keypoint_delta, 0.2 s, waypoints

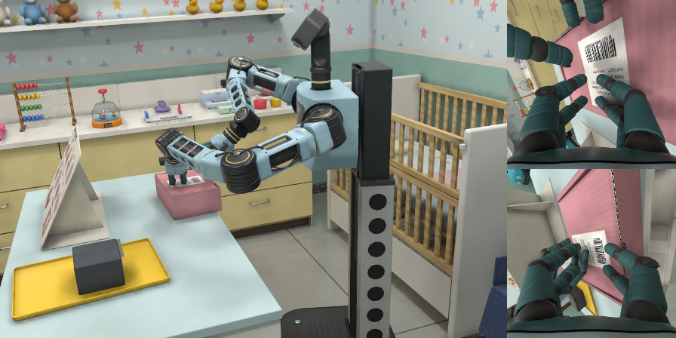R -204 541 1633, -73 67 -10, 67 74 4, 35, tips 18 -25 131, 19 26 131, -19 25 131, -19 -26 131. L -278 560 1609, -5 72 69, 4 69 -72, 12, tips 19 14 132, 19 -14 131, -19 -14 131, -19 14 131. Base. Camera 1481, -2 32 95, 100 5 0

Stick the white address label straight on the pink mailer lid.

R503500502504504500498498499t500500500i500500500m500501499r500501500 L500506501501504494500495503t500506502i500500500m500499500r500515504 B500500500
